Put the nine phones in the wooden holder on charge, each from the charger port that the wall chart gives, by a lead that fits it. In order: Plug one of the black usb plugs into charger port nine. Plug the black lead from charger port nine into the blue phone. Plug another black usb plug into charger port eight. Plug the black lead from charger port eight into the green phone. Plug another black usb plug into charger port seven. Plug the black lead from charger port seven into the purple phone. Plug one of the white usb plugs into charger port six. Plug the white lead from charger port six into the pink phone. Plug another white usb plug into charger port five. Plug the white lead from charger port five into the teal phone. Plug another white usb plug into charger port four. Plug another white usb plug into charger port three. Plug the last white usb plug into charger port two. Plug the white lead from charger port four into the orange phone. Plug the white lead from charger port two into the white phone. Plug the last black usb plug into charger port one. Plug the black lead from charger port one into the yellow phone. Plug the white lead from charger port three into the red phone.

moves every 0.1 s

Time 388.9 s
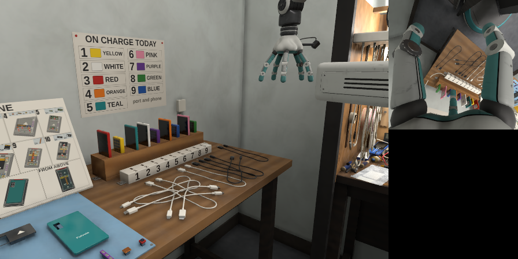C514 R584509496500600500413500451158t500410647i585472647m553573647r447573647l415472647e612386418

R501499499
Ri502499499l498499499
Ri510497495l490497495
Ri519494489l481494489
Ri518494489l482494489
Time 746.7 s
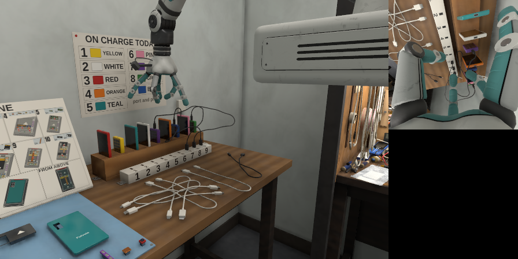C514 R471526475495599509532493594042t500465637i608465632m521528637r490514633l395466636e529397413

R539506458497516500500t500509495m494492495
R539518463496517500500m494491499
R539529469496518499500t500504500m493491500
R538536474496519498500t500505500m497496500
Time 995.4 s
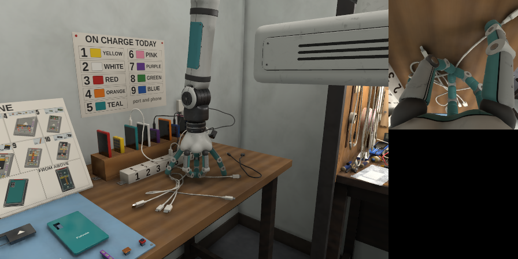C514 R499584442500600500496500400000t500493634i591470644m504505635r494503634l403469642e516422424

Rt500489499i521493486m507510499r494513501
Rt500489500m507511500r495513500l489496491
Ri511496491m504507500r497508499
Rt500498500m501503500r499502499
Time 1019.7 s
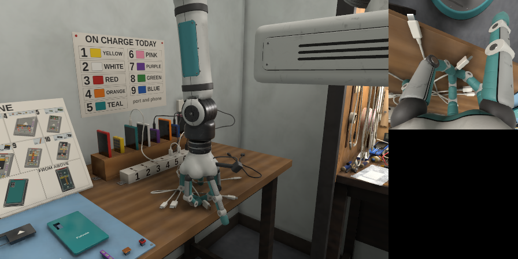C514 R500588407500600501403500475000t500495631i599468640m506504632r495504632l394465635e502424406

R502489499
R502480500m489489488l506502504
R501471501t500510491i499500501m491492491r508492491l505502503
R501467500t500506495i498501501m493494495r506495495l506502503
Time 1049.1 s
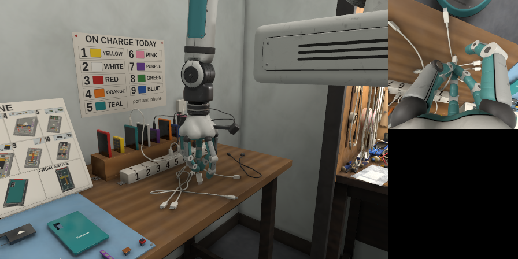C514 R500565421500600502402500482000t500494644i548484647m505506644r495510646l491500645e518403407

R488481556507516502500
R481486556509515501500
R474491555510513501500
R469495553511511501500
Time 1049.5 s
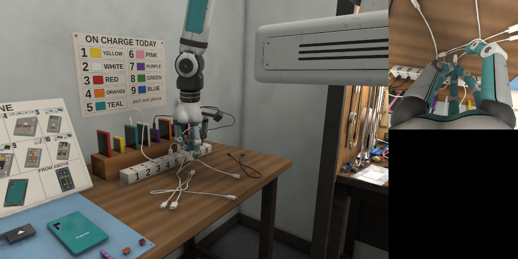C514 R493559445499599513400498503001t500494644i548484647m505506644r495510647l491500645e522402412

R464496549513509502500l514501491
R461496547514508503500
R457497543513507503500
R456500538512505504500
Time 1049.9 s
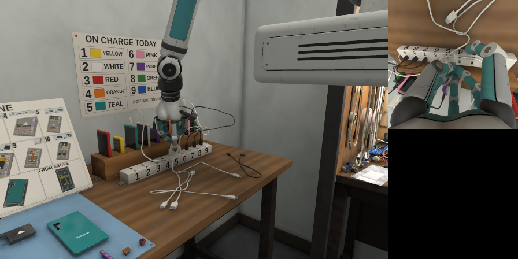C514 R476558466499595531401494515001t500495644i548484647m506506644r495510647l491500645e516410414

R467511526507502502500
R481521514
R492517505
hold
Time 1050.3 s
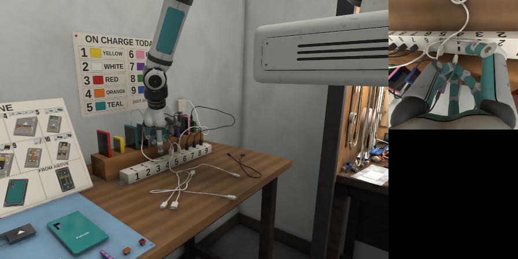C514 R467564475499593536402492517001t500495644i548484647m506506644r495510647l491500645e511420417

hold
R501499499500500500500
hold
hold
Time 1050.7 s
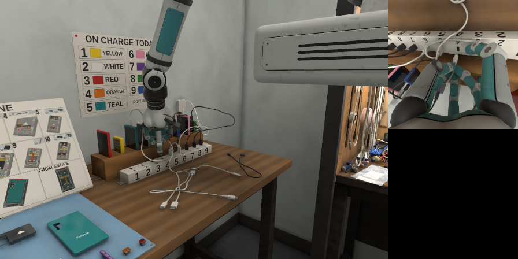C514 R466564474499593537402492517001t500495644i548484647m506506644r495510647l491500645e511420417

hold
hold
hold
hold
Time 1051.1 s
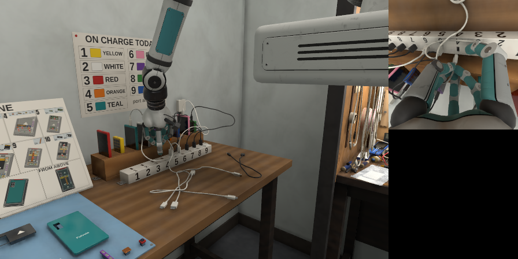C514 R466564474499593537402492517001t500495644i548484647m506506644r495510647l491500645e511420417

hold
hold
hold
hold
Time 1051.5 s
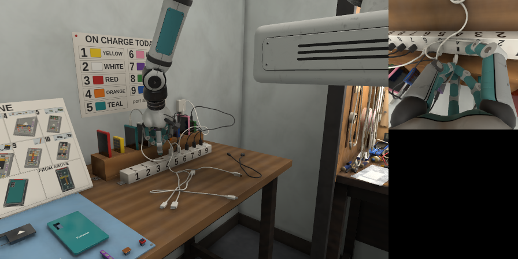C514 R466564474499593537402492517001t500495644i548484647m506506644r495510647l491500645e511420417

hold
hold
hold
hold
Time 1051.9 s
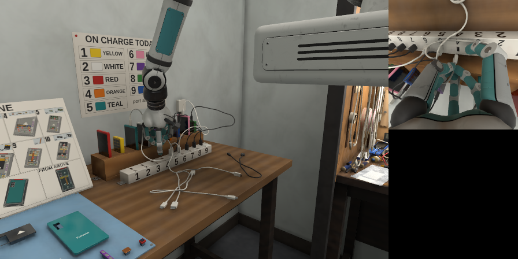C514 R466564474499593537402492517001t500495644i548484647m506506644r495510647l491500645e511420417

R503500499500493500500
R504501498499486501500
R504501498499483501500
R504500499499483501500
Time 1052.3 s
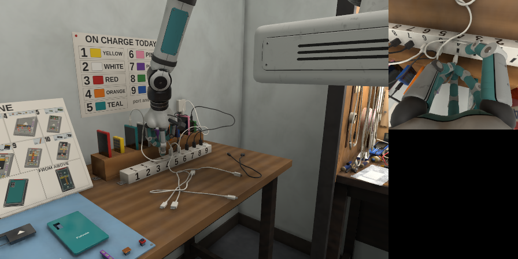C514 R467565474492593535400491501001t500495644i548484647m506506644r495510647l491500645e512419418

R504501499499483501500
R505501498499483501500
R504501498499483501500
R504501499499484501500
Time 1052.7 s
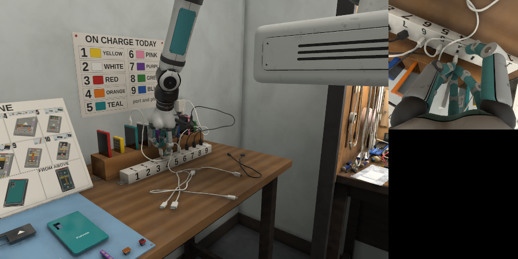C514 R468566473483594531403490476001t500495644i548484647m505506644r495510647l491500645e515418420

R503500499500490501500
hold
hold
hold
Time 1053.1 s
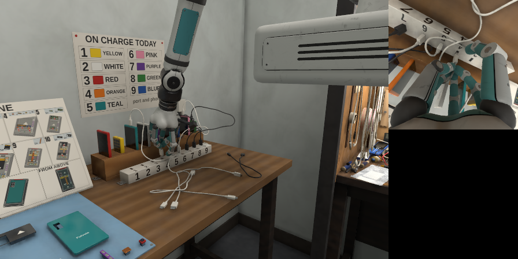C514 R468566473479594529406490467001t500495644i548484647m506506644r495510647l491500645e516418421

hold
hold
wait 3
R502500499
hold
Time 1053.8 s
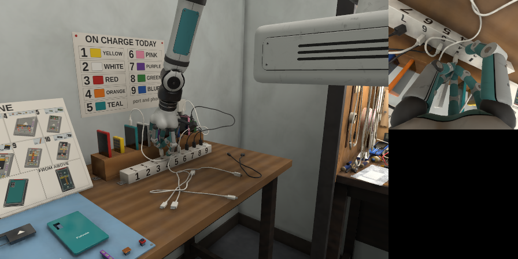C514 R468566473480594529406490467001t500495644i548484647m506506644r495510647l491500645e516418421

hold
hold
hold
hold
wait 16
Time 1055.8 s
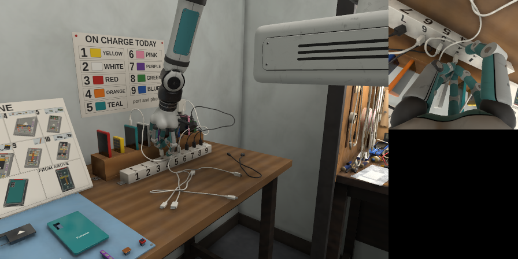C514 R468566473480594529406489467001t500495644i548484647m506506644r495510647l491500645e516418421

hold
hold
hold
hold
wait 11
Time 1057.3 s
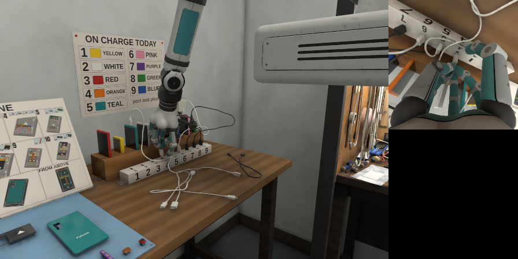C514 R468566473480594529406489467001t500495644i548484647m506506644r495510647l491500645e516418421

hold
hold
hold
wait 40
R502500499
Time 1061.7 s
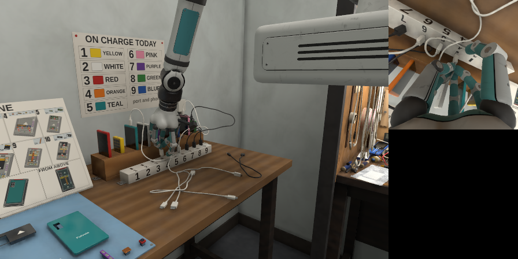C514 R468566473480594529406489467001t500495644i548484647m506506644r495510647l491500645e516418421

R502501498
R501502499
R499503500
R498503501
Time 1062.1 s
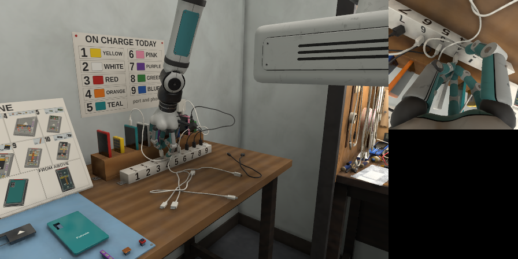C514 R468567472480594529406489467001t500495644i548484647m506506644r495510647l491500645e516419421

R499503501
R501504501
R504504500
R506505500499500500500m491490491
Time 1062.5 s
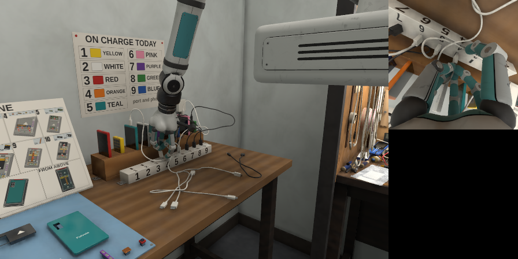C514 R467568473479593529406489467000t500495644i548484647m506505644r495511647l491501645e516420422

R506506500
R504508500
R503509500m491491491
R503510500t500514491m490491491
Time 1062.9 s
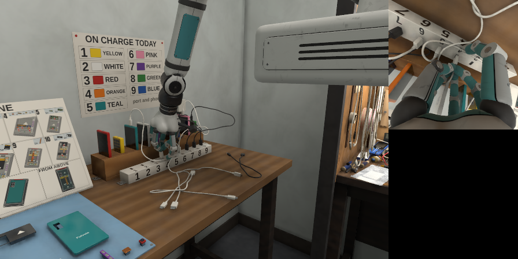C514 R468569473479594528406489467000t500496643i548484647m506506643r496511646l492501644e516421422

R504510499t500519486r504486492
R503507499t500519486l514500491
hold
R502503500l515498491
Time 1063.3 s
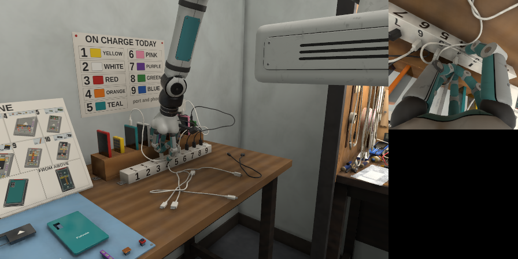C514 R468570473479594528406489467000t500497643i548484647m506506643r496511646l492502644e515421423

R502499501l515496491
R502497501
R502496500l514500491
R502497500
